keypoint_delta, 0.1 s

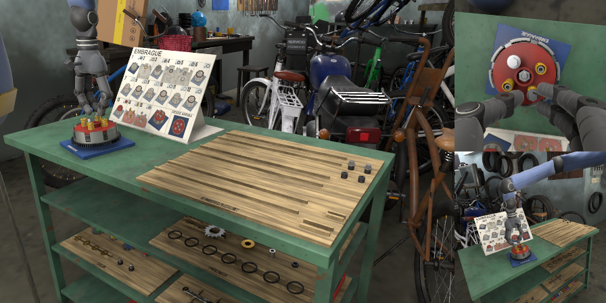R -406 286 1081, 0 100 1, -84 0 55, 18, tips 0 -21 176, 15 20 178, -15 19 178. Base. Camera 403, 0 37 93, 100 0 0

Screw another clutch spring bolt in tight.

R501500502510499515490500485t500500500i500501500m500500500
